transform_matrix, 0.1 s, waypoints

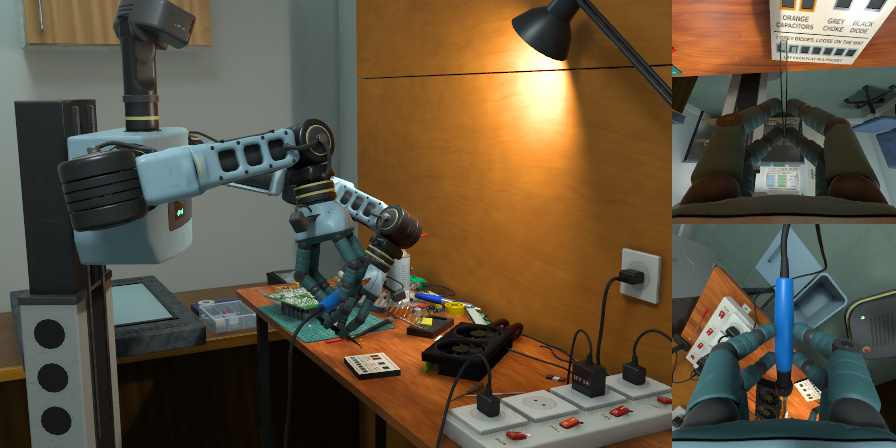R 420 -354 227, 21 -17 -96, -92 31 -25, 13, tips 18 -14 131, 19 15 130, -19 15 130, -19 -15 130. L 409 -49 83, -55 -20 -81, 34 -94 -1, 3, tips 19 10 131, 19 -9 132, -19 -7 130, -19 9 130. Base. Camera 437 -1431 517, -2 98 -17, 100 1 -1
right matrix: -0.343 -0.915 0.211 0.420 -0.935 0.312 -0.167 -0.354 0.087 -0.255 -0.963 0.227; gripper: 0.013; thumb: 0.018 -0.014 0.131; index: 0.019 0.015 0.130; middle: -0.019 0.015 0.130; ring: -0.019 -0.015 0.130
left matrix: 0.759 0.341 -0.555 0.409 0.279 -0.940 -0.196 -0.049 -0.588 -0.006 -0.809 0.083; gripper: 0.003; thumb: 0.019 0.010 0.131; index: 0.019 -0.009 0.132; middle: -0.019 -0.007 0.130; ring: -0.019 0.009 0.130
base: 0.000 0.000 0.000

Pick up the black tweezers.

right matrix: -0.337 -0.918 0.209 0.420 -0.938 0.307 -0.163 -0.355 0.085 -0.251 -0.964 0.227; gripper: 0.000; thumb: 0.019 0.010 0.118; index: 0.018 -0.024 0.102; middle: -0.019 -0.024 0.104; ring: -0.020 0.024 0.100
left matrix: 0.777 0.305 -0.550 0.408 0.250 -0.952 -0.174 -0.071 -0.577 -0.002 -0.817 0.077; gripper: 0.000; thumb: 0.019 0.008 0.130; index: 0.019 -0.007 0.131; middle: -0.019 0.000 0.127; ring: -0.019 0.001 0.127
base: 0.000 0.000 -0.001
